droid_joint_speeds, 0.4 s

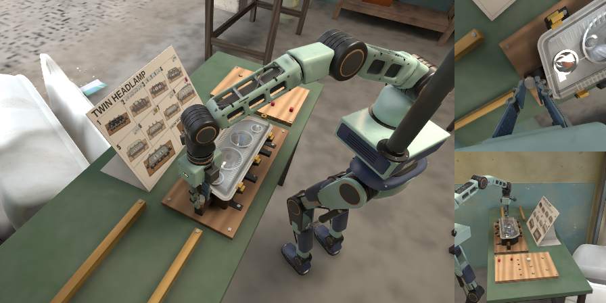R joints -82 64 6 47 -6 69 69, 92 673 75, 0 0 -100, 31 -95 0, 25. Torso joints 393. Base. Camera -310 866 765, 56 -37 -74, -49 -87 6

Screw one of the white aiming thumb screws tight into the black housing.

[0.00, -0.02, 0.00, 0.03, 0.00, -0.02, 0.01, 0.75, 0.000, 0.000, 0.000, 0.000]
